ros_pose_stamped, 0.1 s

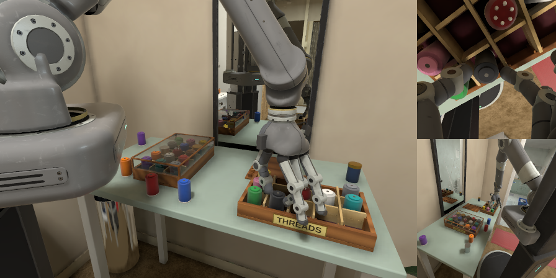R 499 43 73, 1 -5 -100, 28 -96 5, 39, tips 0 -32 176, 30 95 176, 0 30 178, -30 95 176. Base. Camera 222 -392 375, 23 92 -32, 97 -24 -1
pose: {position: {x: 0.4989, y: 0.0430, z: 0.0733}, orientation: {x: 0.990, y: 0.141, z: 0.004, w: 0.025}}
gripper: {position: 0.0392}
thumb: {thumb_x: 0.0000, thumb_y: -0.0324, thumb_z: 0.1757}
index: {index_x: 0.0303, index_y: 0.0949, index_z: 0.1764}
middle: {middle_x: 0.0000, middle_y: 0.0300, middle_z: 0.1783}
ring: {ring_x: -0.0303, ring_y: 0.0947, ring_z: 0.1760}
base: {forward: 0.0000, left: 0.0000, turn_left: 0.000}

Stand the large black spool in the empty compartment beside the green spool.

pose: {position: {x: 0.4988, y: 0.0431, z: 0.0733}, orientation: {x: 0.990, y: 0.141, z: 0.004, w: 0.025}}
gripper: {position: 0.0462}
thumb: {thumb_x: 0.0000, thumb_y: -0.0366, thumb_z: 0.1758}
index: {index_x: 0.0303, index_y: 0.1148, index_z: 0.1650}
middle: {middle_x: 0.0000, middle_y: 0.0324, middle_z: 0.1782}
ring: {ring_x: -0.0303, ring_y: 0.1126, ring_z: 0.1662}
